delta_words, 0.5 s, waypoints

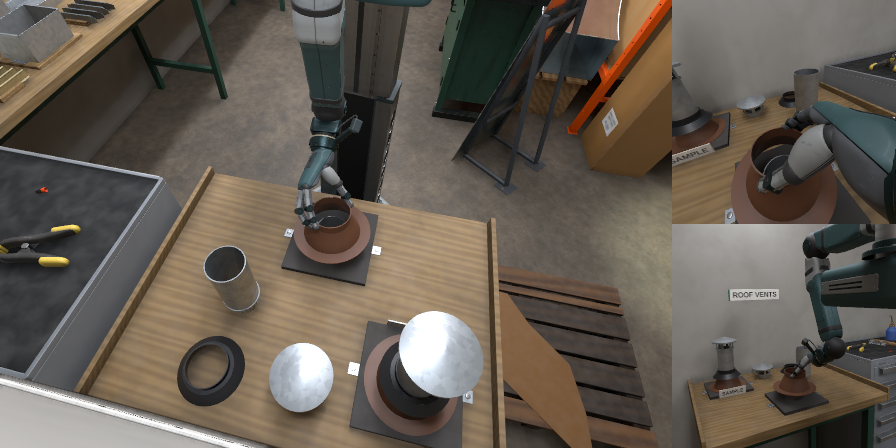R -3 607 446, 44 68 -59, -80 0 -60, 81, tips 14 0 125, 22 95 126, 4 97 125. Base. Camera 729, 1 82 57, 100 -1 0

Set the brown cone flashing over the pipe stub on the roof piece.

R right 1 down 15 tipaway 0 close 15t501532499i498479501m501487500
